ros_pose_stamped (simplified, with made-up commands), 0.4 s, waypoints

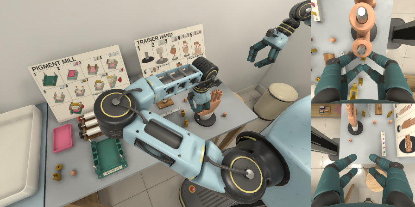R 403 -242 237, 1 50 -87, 100 -2 0, 26, tips 18 -21 131, 19 21 131, -19 21 131, -19 -21 131. L 354 85 141, 3 -13 -99, -100 1 -3, 12, tips 19 14 131, 19 -15 130, -19 -6 130, -19 5 130. Base. Camera 60 401 676, 57 -23 -79, -41 -91 -3
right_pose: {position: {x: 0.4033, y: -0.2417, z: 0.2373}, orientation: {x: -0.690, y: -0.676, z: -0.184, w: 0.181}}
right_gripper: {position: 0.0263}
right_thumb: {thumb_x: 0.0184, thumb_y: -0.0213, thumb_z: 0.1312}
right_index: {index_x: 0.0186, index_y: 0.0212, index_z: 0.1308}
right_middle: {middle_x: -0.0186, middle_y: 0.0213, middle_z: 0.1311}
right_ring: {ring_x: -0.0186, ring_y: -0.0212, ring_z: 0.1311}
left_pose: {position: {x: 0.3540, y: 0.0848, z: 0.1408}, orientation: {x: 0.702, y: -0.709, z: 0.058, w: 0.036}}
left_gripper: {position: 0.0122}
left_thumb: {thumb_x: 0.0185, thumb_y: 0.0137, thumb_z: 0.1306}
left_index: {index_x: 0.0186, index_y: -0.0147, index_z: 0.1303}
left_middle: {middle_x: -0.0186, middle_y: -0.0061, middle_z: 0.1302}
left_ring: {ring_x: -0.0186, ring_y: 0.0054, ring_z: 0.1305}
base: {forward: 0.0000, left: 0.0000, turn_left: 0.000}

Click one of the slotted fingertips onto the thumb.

right_pose: {position: {x: 0.4036, y: -0.2419, z: 0.2369}, orientation: {x: -0.690, y: -0.676, z: -0.184, w: 0.181}}
right_gripper: {position: 0.0257}
right_thumb: {thumb_x: 0.0184, thumb_y: -0.0212, thumb_z: 0.1314}
right_index: {index_x: 0.0186, index_y: 0.0213, index_z: 0.1308}
right_middle: {middle_x: -0.0186, middle_y: 0.0211, middle_z: 0.1312}
right_ring: {ring_x: -0.0186, ring_y: -0.0214, ring_z: 0.1312}
left_pose: {position: {x: 0.3540, y: 0.0848, z: 0.1408}, orientation: {x: 0.701, y: -0.709, z: 0.058, w: 0.037}}
left_gripper: {position: 0.0302}
left_thumb: {thumb_x: 0.0185, thumb_y: 0.0221, thumb_z: 0.1305}
left_index: {index_x: 0.0186, index_y: -0.0246, index_z: 0.1306}
left_middle: {middle_x: -0.0186, middle_y: -0.0196, middle_z: 0.1304}
left_ring: {ring_x: -0.0186, ring_y: 0.0199, ring_z: 0.1307}
base: {forward: 0.0005, left: -0.0006, turn_left: 0.000}
